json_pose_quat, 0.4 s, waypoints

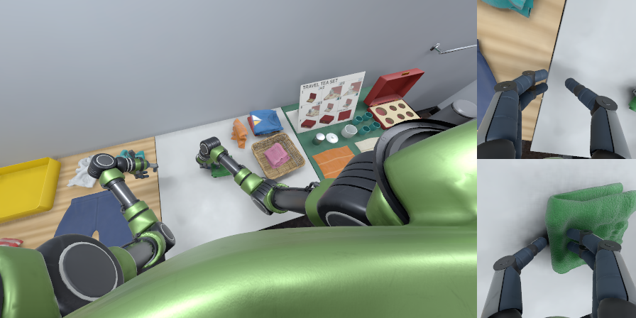R 496 30 802, -2 -20 -98, -11 -97 20, 31, tips 0 -24 145, 12 24 147, -12 24 146. L 504 337 907, 14 0 -99, 18 -98 3, 26, tips 0 22 146, 12 -21 147, -12 -21 147. Base. Camera 92 -15 1682, 42 -12 -90, -27 -96 0
{"right": {"position": [0.496, 0.030, 0.802], "rotation": [0.101, 0.993, -0.056, -0.005], "gripper": 0.031, "thumb": [0.000, -0.024, 0.145], "index": [0.012, 0.024, 0.147], "middle": [-0.012, 0.024, 0.146]}, "left": {"position": [0.504, 0.337, 0.907], "rotation": [0.007, 0.993, 0.093, 0.071], "gripper": 0.026, "thumb": [0.000, 0.022, 0.146], "index": [0.012, -0.021, 0.147], "middle": [-0.012, -0.021, 0.147]}, "base": [0.000, 0.000, 0.000]}

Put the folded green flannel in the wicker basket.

{"right": {"position": [0.495, 0.026, 0.801], "rotation": [0.125, 0.991, -0.056, -0.006], "gripper": 0.016, "thumb": [0.000, -0.016, 0.145], "index": [0.012, 0.016, 0.147], "middle": [-0.012, 0.016, 0.146]}, "left": {"middle": [-0.012, -0.021, 0.146]}}
